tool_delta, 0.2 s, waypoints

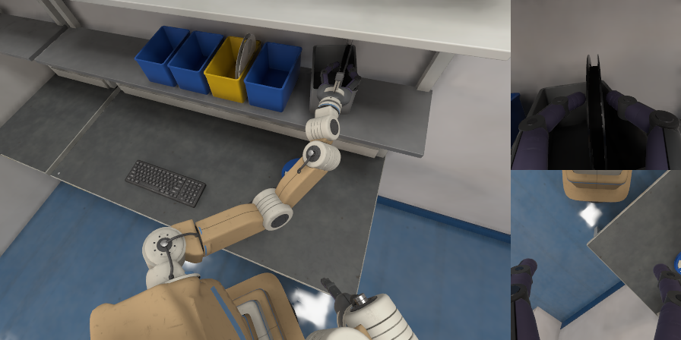R 113 613 -39, 0 100 0, -39 0 92, 126, tips 0 -74 146, 0 74 147. L 199 525 602, 37 0 93, 93 2 -37, 22, tips 0 20 145, 0 -19 146. Camera 1105, -10 88 46, 99 12 0

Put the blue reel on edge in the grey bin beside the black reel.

R500500500500500500500 L500502500500500500501t500500501i500499500
